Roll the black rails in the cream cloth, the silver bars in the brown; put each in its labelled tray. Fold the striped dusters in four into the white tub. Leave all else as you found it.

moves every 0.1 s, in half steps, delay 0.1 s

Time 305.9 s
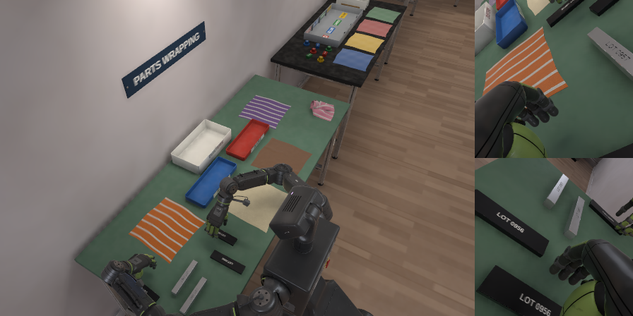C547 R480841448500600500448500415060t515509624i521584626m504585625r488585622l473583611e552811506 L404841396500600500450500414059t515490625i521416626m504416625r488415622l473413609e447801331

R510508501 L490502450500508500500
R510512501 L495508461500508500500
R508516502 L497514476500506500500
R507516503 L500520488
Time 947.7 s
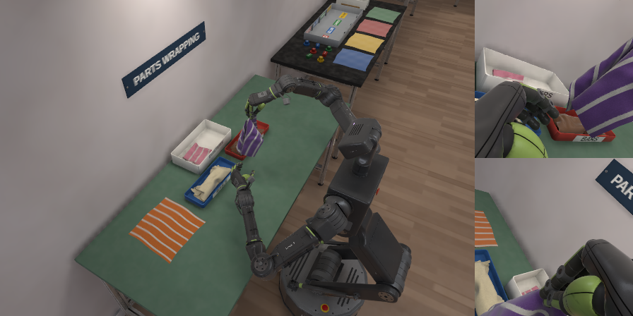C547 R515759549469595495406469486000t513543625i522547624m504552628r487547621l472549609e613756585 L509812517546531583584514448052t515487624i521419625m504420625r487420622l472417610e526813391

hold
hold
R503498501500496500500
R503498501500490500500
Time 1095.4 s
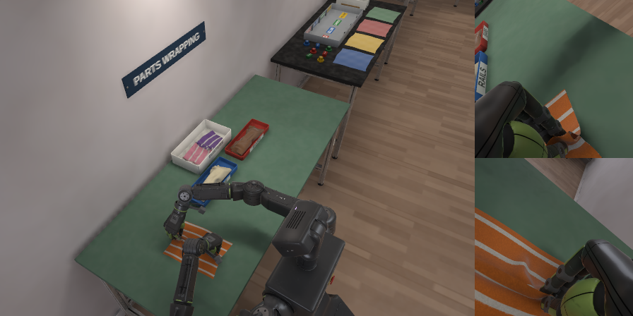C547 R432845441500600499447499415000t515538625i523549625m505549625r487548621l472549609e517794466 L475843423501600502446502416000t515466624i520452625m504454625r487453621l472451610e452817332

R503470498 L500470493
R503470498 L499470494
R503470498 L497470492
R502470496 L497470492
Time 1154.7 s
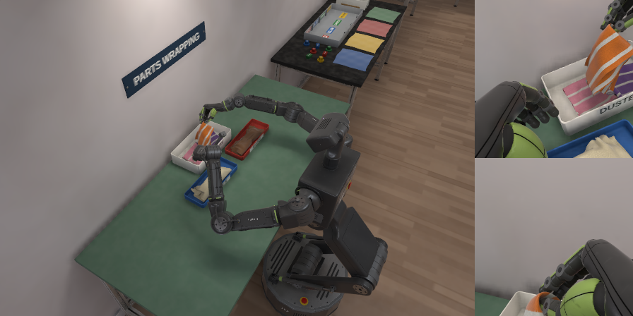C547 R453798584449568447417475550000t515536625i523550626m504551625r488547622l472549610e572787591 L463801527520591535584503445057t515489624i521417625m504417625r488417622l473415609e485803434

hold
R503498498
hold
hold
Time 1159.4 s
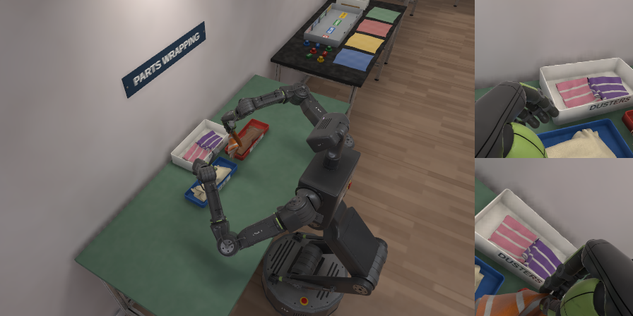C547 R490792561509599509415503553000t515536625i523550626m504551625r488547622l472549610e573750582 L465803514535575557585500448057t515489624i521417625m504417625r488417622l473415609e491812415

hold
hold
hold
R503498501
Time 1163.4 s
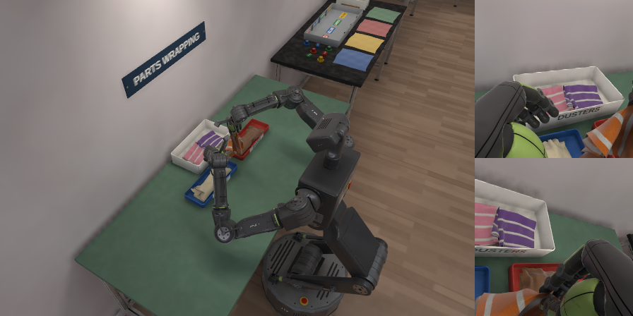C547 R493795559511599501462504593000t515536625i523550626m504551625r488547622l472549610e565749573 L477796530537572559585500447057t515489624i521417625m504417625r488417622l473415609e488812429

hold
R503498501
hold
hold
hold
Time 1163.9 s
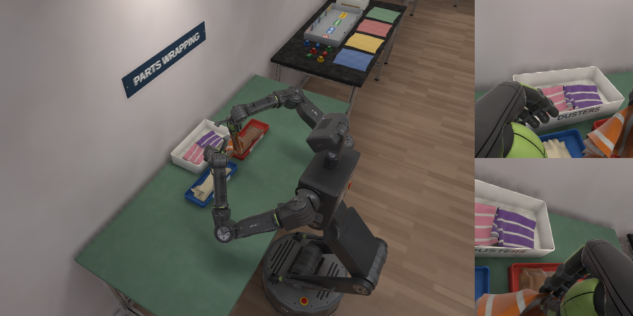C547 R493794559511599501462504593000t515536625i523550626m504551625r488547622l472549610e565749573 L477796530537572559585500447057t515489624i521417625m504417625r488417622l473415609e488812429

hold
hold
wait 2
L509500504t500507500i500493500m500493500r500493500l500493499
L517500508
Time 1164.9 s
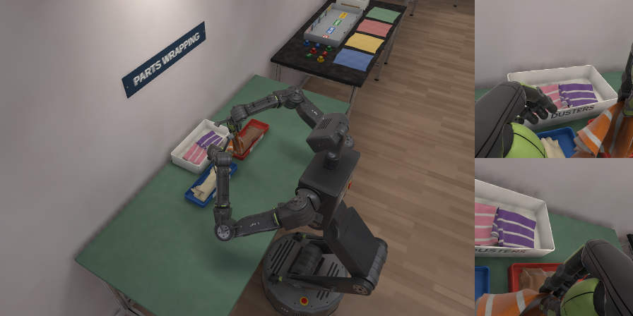C547 R493794559511599501462504593000t515536625i523550626m504551625r488547622l472549610e565749573 L482797533537572559585500447070t515496624i521410625m504410625r488410622l473408608e489812431

L522504519
L520506521
L518506522
L517508523
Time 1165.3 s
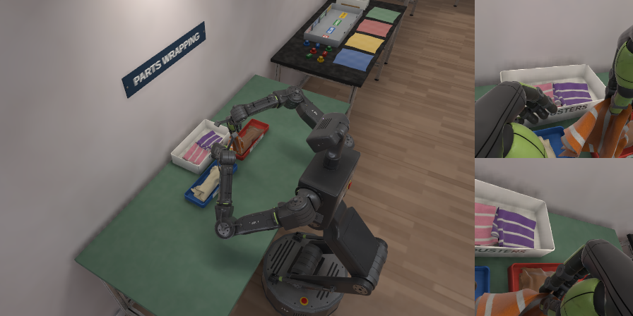C547 R493794559511599501462504593000t515536625i523550626m504551625r488547622l472549610e565749573 L486799537537571560585500447071t515496624i521410625m504410625r488410622l473408608e489814435

L516510521
L516512521499500498500
L516512521
L516514521
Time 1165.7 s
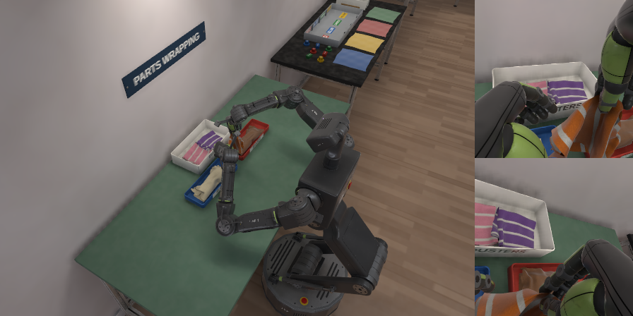C547 R493794559511599501462504593000t515536625i523550626m504551625r488547622l472549610e565749573 L489802542537571559585499447071t515496624i521410625m504410625r488410622l473408608e490815439

L512512516
L509506511
L506502506
hold
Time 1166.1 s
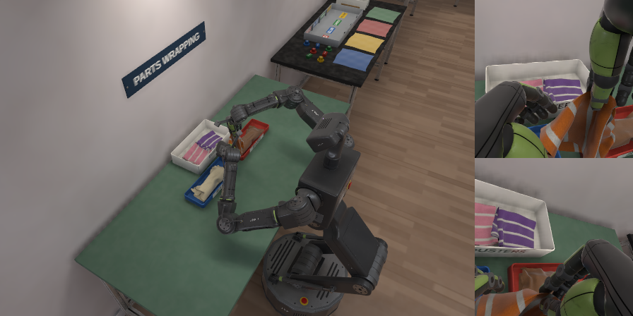C547 R493794559511599501462504593000t515536625i523550626m504551625r488547622l472549610e565749573 L491804545537571559585499447071t515496624i521410625m504410625r488410622l473408608e490816442

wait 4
L503498498
hold
L502498499
hold
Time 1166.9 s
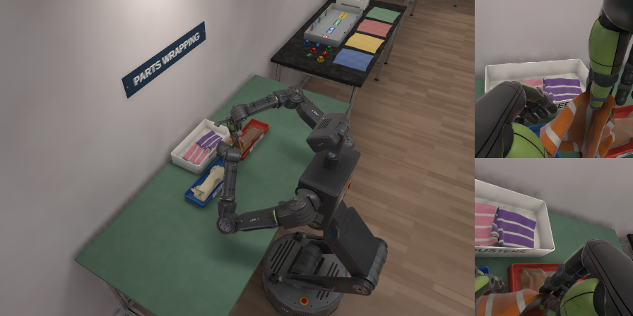C547 R493794559511599501462504593000t515536625i523550626m504551625r488547622l472549610e565749573 L491804545537571559585499447071t515496624i521410625m504410625r488410622l473408608e491817442

hold
Lt500494500i500505500m500505500r500504500l500505501
hold
Lm500505500r500504500l500506501
Lt500495500i500505500m500505500r500504500l500505500
Lt500496500i500505500m500505500r500505500l500505500
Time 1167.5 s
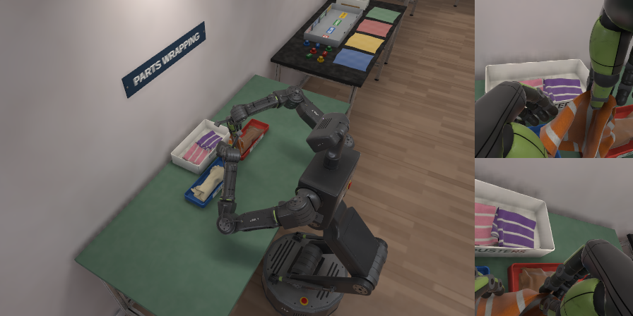C547 R493794559511599501462504593000t515536625i523550626m504551625r488547622l472549610e565749573 L491804545537571559585499447061t515491624i521415625m504415625r488414622l473413609e491817442

Lt500496500i500505500m500505500r500505500l500504500
Lt500496500i500505500m500505500r500505500l500504500
Lt500496500i500505500m500505500r500505500l500504500
Lt500496500i500505500m500505500r500505500l500504500
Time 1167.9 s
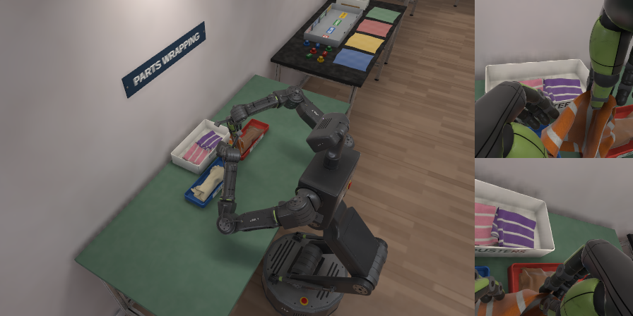C547 R493794559511599501462504593000t515536625i523550626m504551625r488547622l472549610e565749573 L491804545537571559585499447050t515486624i521421625m504421625r488420622l473419609e491817442

Lt500496500i500505500m500505500r500505500l500504500
Lt500496500i500505500m500505500r500506500l500504500
Lt500496500i500505500m500505500r500506500l500504500
Lt500496500i500505500m500505500r500506500l500504500
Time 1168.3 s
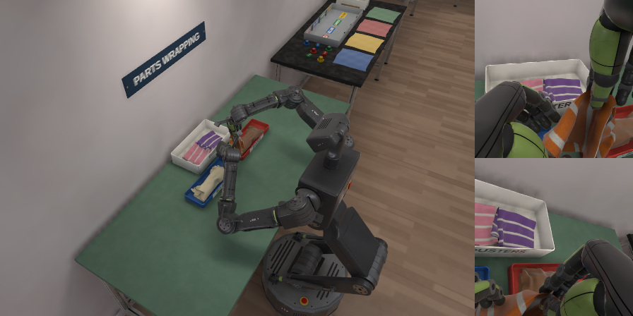C547 R493794559511599501462504593000t515536625i523550626m504551625r488547622l472549610e565749573 L491804545537571559585499447039t515482624i521427625m504427625r488426622l473424609e491817442

Lt500496500i500505500m500505500r500506500l500505500
Lt500496500i500505500m500505500r500506500l500505500
Lt500495500i500506500m500505500r500506500l500505500
Lt500495500i500506500m500505500r500506500l500505500
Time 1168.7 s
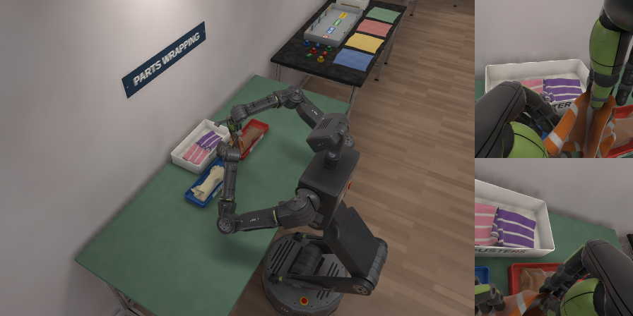C547 R493794559511599501462504593000t515536625i523550626m504551625r488547622l472549610e565749573 L491804545537571559585499447029t515477624i521433626m504433625r488434622l472430609e491817442

Lt500495500i500506500m500505500r500506500l500505500
Lt500495500i500506500m500505500r500506500l500505500
Lt500495500i500506500m500505500r500506499l500505500
Lt500495500i500506500m500505500r500506499l500506500
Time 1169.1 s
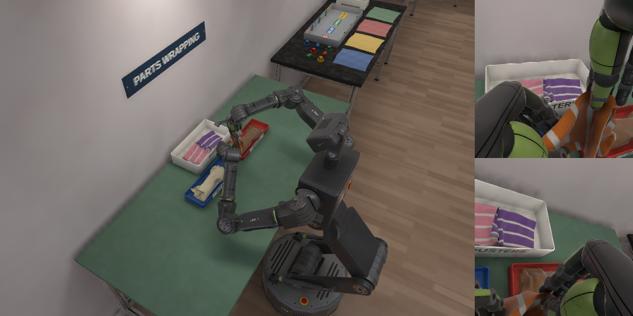C547 R493794559511599501462504593000t515536625i523550626m504551625r488547622l472549610e565749573 L491804545537571559585499447016t515471625i521440626m504439625r488441622l472436609e491817442

Lt500495500i500506500m500505500r500506500l500506500
Lt500495500i500507500m500505500l500506500
Lt500495500i500507499m500505500r500505500l500506500
Lt500494500i500507498m500505500r500505500l501506500
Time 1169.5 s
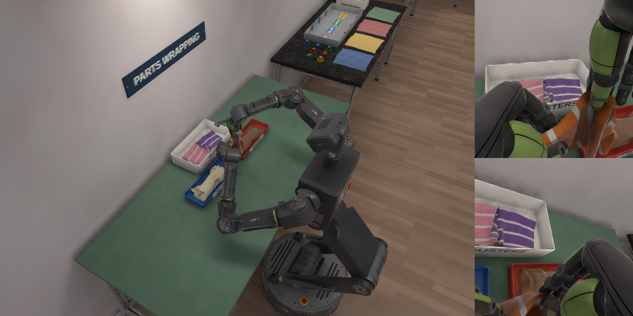C547 R493794559511599501462504593000t515536625i523550626m504551625r488547622l472549610e565749573 L491804545537571559585499447003t515465625i521447626m504446625r488448622l472444609e491817442

Lt500493500m500506500l501506500
Lt500495499m500506499
Lt501489496i499507497m500504498
Lt501481494i498511496m501505497
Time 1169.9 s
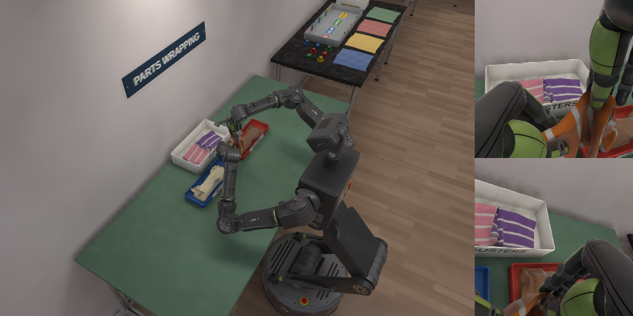C547 R493794559511599501462504593000t515536625i523550626m504551625r488547622l472549610e565749573 L491804545537571559585499447001t515465626i522449626m504449627r488453622l473450610e491817442

Lt502476491i498513494m501506496
Lt502477492
L503498501
hold
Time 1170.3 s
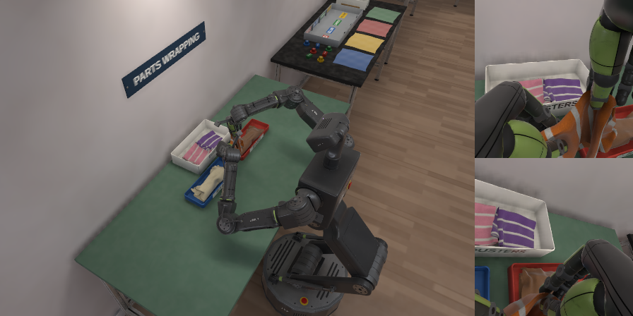C547 R493794559511599501462504593000t515536625i523550626m504551625r488547622l472549610e565749573 L491804545537571559585499447000t515463625i521448626m504449626r488453622l473451609e491817442

L501498502
L501498502497500499500
hold
L503496501
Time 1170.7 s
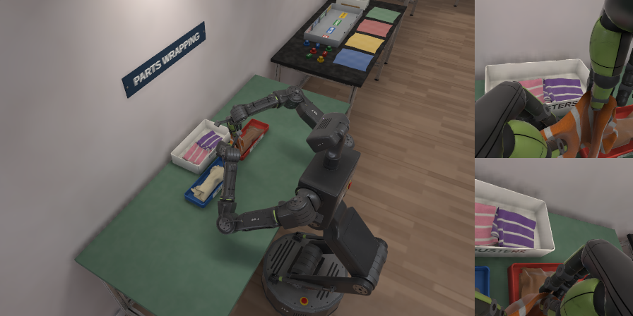C547 R493794559511599501462504593000t515536625i523550626m504551625r488547622l472549610e565749573 L490804545538572559585498447000t515463625i522448626m504449626r488453622l473451609e490816442

hold
L501498502
L501498502
hold
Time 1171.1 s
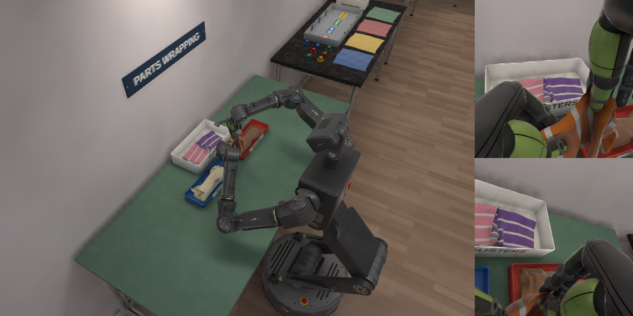C547 R493794559511599501462504593000t515536625i523550626m504551625r488547622l472549610e565749573 L490804546538572558585498447000t515463625i522448626m504449626r488453622l473451609e490816443

hold
L503498501
hold
L501496502
L501496502
hold
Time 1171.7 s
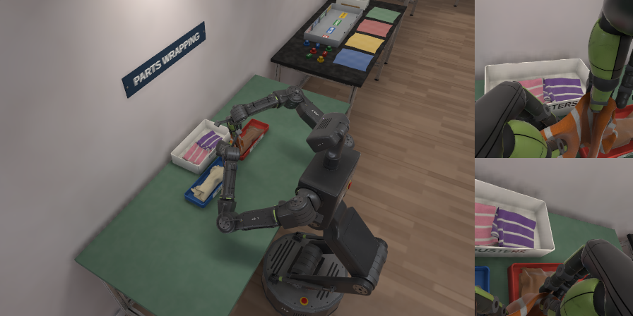C547 R493794559511599501462504593000t515536625i523550626m504551625r488547622l472549610e565749573 L490804546538572558585498448000t515463625i522448626m504449626r488453622l473451609e490816443

L503498501
L501498502
hold
L503498501500502500500
hold
L503498501
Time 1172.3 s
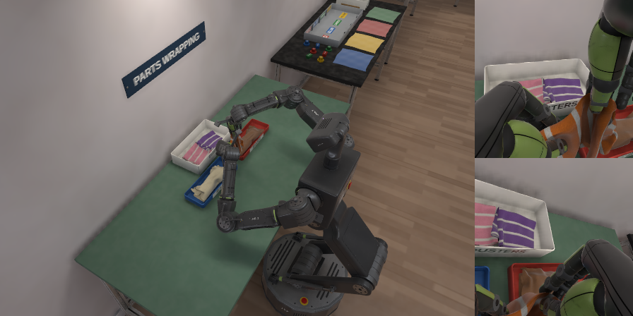C547 R493794559511599501462504593000t515536625i523550626m504551625r488547622l472549610e565749573 L490804546538572558585498447000t515463625i522448626m504449626r488453622l473451609e490816443

hold
hold
hold
L503496501
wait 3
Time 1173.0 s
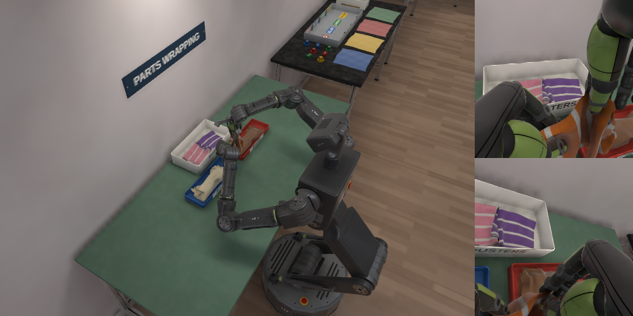C547 R493794559511599501462504593000t515536625i523550626m504551625r488547622l472549610e565749573 L490804547538572558585498447000t515463625i522448626m504449626r488453622l473451609e490816444

R504498500498498504500 L502498499
R504500500497494507500 L501498497
R504502500496490509500 L501498497503502501500
R504502500497488511500 L501500497
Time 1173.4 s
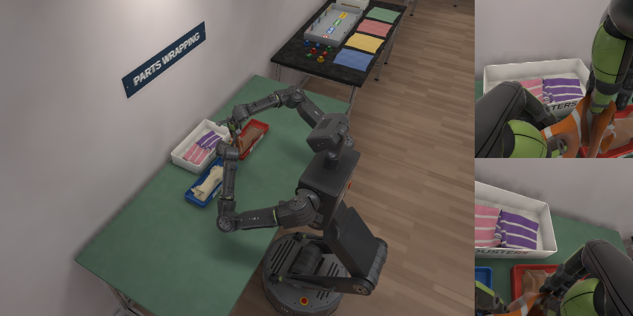C547 R493795559508600500459504591000t515536625i523550626m504551625r488547622l472549610e566749574 L490804546538572558585498447000t515463625i522448626m504449626r488453622l473451609e490816443

R504504500496488512500 L498500497503502501500
R504504500495488510500 L498498497503502501500
R504504500495488510500 L498498497503502501500
R504504500495488510500 L500500496504502502500
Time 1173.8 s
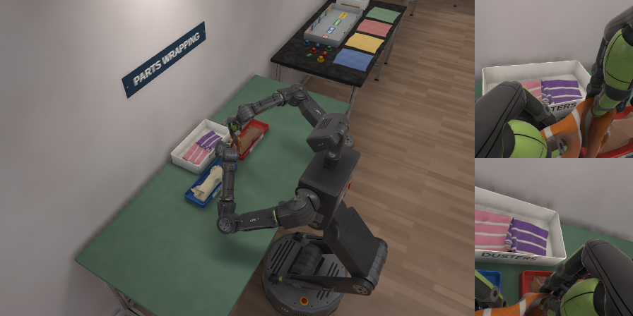C547 R493796559500600497451503587000t515536625i523550626m504551625r488547622l472549610e571750580 L489804546539571559584500445000t515463625i522448626m504449626r488453622l473451609e491817442

R504504500495488510500 L500500496504502502500
R506504499496488512500e519506519 L500498496503502501500
R506504499496488512500 L498498497503502501500e498498489
R506504501495488510500 L498500497503502501500
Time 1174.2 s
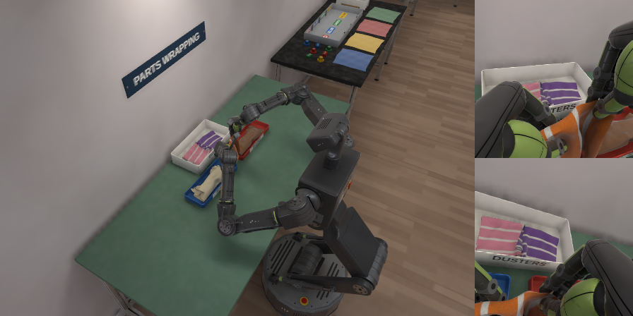C547 R494797559492599493443501582000t515536625i523550626m504551625r488547622l472549610e575752585 L489804545539569560583502444000t515463625i522448626m504449626r488453622l473451609e491818440

R504506500495488510500 L498500497
R504506500495488510500 L500500496501502502500
R504506500495488510500 L500498496499500506500
R506506499494488509500 L501498497495500508500
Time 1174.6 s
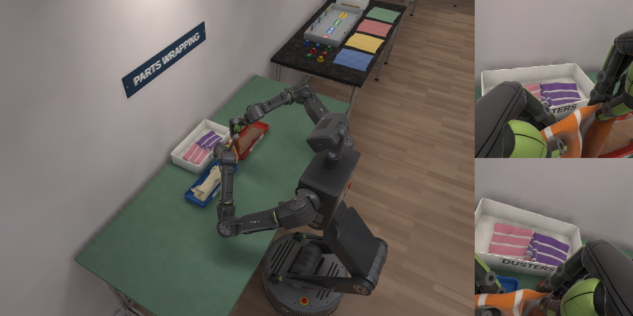C547 R494799559485598488435499576000t515536625i523550626m504551625r488547622l472549610e580755590 L488805544539569560582504443000t515463625i522448626m504449626r488453622l473451609e491818438

R504506500494486509500 L501500497494500506500
R506506501495486510500 L498500497494500506500
R506508501495488510500 L498500497493500507500
R504508500494488509500 L500500496493498507500
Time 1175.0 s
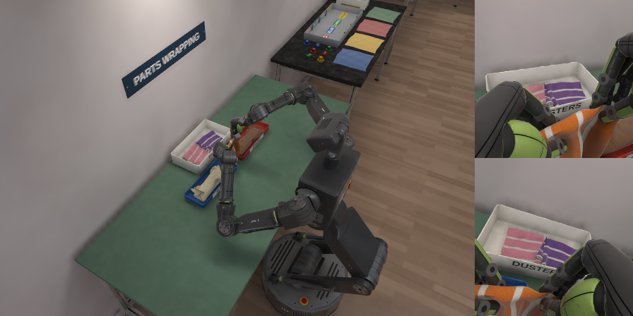C547 R494801558479596482428498569000t515536625i523550626m504551625r488547622l472549610e585759594 L487805544535574557582505443000t515463625i522448626m504449626r488453622l473451609e490816438

R505508497494486509500 L501500497494498506500
R504506500495486510500 L501498497494500506500
R504506500495486510500 L501498497494500506500
R504506500495488508500 L501500497493500507500
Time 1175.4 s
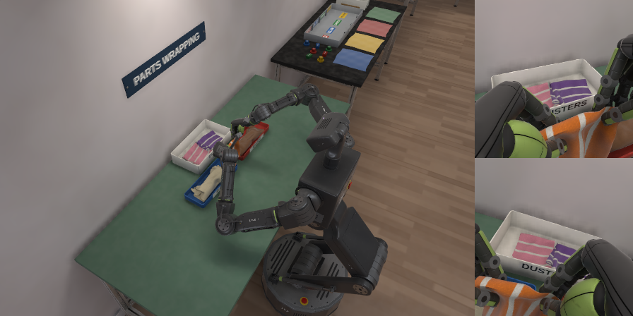C547 R495803558475594475422495562000t515536625i523550626m504551625r488547622l472549610e590763598 L486806543531578554582506443000t515463625i522448626m504449626r488453622l473451609e489814439

R504504500495490508500 L501500497489500509500
R503504498497492507500 L501498497489498512500
R503504501496494505500 L502498499489498512500
R502502499496492505500 L502498499488500510500
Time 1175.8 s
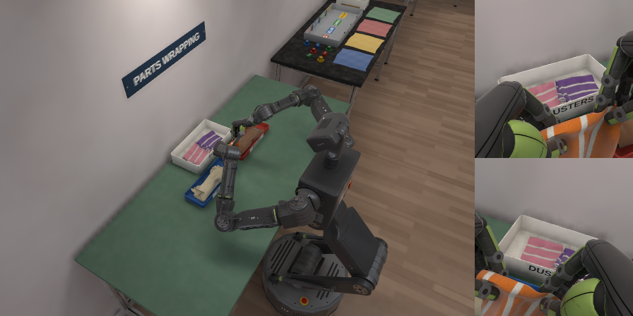C547 R495804558472591471417493556000t515536625i523550626m504551625r488547622l472549610e593767601 L486807543525584548582508443000t515463625i522448626m504449626r488453622l473451609e488811441

R503502498497492507500 L502498499488500510500
R503502498497492507500 L502498499489498512500
R503502498496492505500 L502498499489498512500
R502502499496494505500e513506506 L503498498488498510500
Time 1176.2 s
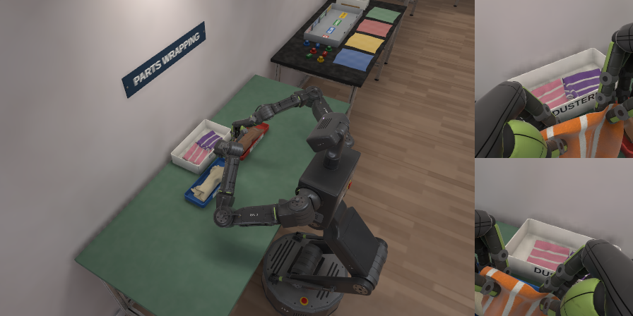C547 R495805558470589466415491551000t515536625i523550626m504551625r488547622l472549610e596770602 L486807542517590540582509443000t515463625i522448626m504449626r488453622l473451609e487808444

R502502499496496505500 L502498499489498509500
R502500499498496504500 L502498499493500507500
hold
hold
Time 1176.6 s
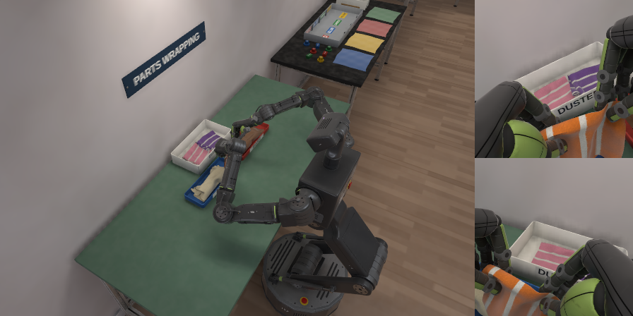C547 R495806558469588463413489548000t515536625i523550626m504551625r488547622l472549610e598771603 L486807542511594533582510443000t515463625i522448626m504449626r488453622l473451609e487805447

hold
hold
R501498497
R500498496
hold
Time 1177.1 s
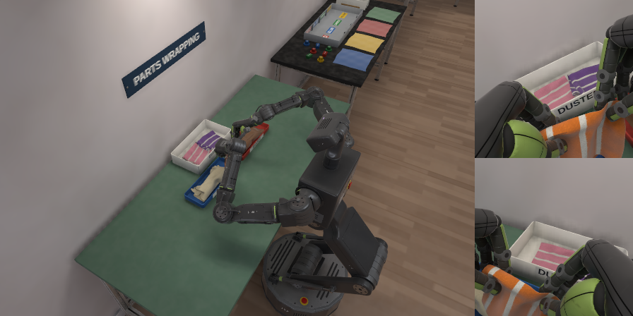C547 R495806558469588463413489548000t515536625i523550626m504551625r488547622l472549610e598771603 L486807542512594533582510443000t515463625i522448626m504449626r488453622l473451609e487805447

hold
hold
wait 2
R492498505501500502500 L489498505501500502500
R479498516502500503500 L477500512502500503500
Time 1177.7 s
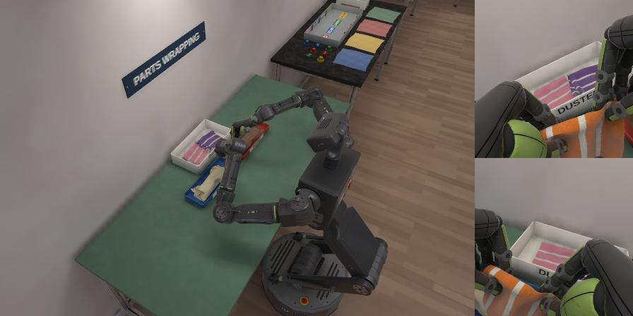C547 R495806558469588463413489548000t515536625i523550626m504551625r488547622l472549610e598771603 L485807542511594533582510443000t515463625i522448626m504449626r488453622l473451609e487805447

R467498523502500503500 L466502521503500505500
R460500527503500505500 L458504524501500506500
R460502527503500505500 L457506525501500506500
R462500526503500505500e479502492 L458506524504498507500
